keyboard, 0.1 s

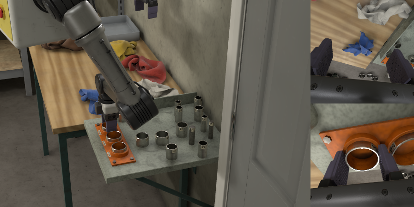R -162 1018 1617, 0 100 0, 33 0 -94, 52. L -33 728 2023, 0 100 0, 51 0 -86, 94. Camera 1057, 0 50 87, 100 -1 0

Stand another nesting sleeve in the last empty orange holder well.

R> z15
